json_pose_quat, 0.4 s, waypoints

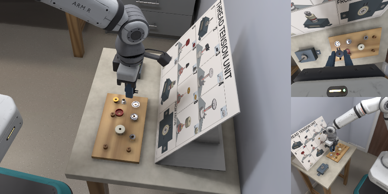R 505 262 91, 1 0 -100, 1 -100 0, 26. Camera 630 -259 718, -10 62 -78, 98 21 5
{"arm": {"position": [0.505, 0.262, 0.091], "rotation": [0.000, -1.000, -0.004, -0.004], "gripper": 0.026}}

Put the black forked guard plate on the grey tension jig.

{"arm": {"position": [0.474, 0.409, 0.100], "rotation": [0.003, -1.000, -0.004, -0.003], "gripper": 0.000}}
